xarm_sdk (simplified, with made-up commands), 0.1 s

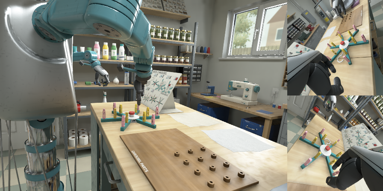R 344 -282 154, 0 0 -100, 64 77 1, 13, tips 15 27 124, 15 67 125, 6 43 74. L 377 164 153, 0 0 -100, -50 87 0, 6, tips 17 -31 107, 18 -62 108, 6 -44 74. Base. Camera -95 -855 316, 62 76 -19, 78 -62 5
right.set_servo_cartesian([344.0, -281.9, 153.6, 179.7, 0.0, 140.1])
right.set_gripper_position(113)
right.move_thumb(14.8, 27.1, 124.1)
right.move_index(15.1, 66.6, 125.5)
right.move_middle(6.2, 43.3, 74.0)
left.set_servo_cartesian([377.0, 163.6, 153.4, 179.8, -0.2, -150.0])
left.set_gripper_position(57)
left.move_thumb(17.1, -31.5, 106.7)
left.move_index(18.0, -62.3, 107.7)
left.move_middle(6.4, -43.5, 73.7)
base.move(0.0, 0.0, 0.0)

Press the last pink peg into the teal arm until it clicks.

finish()
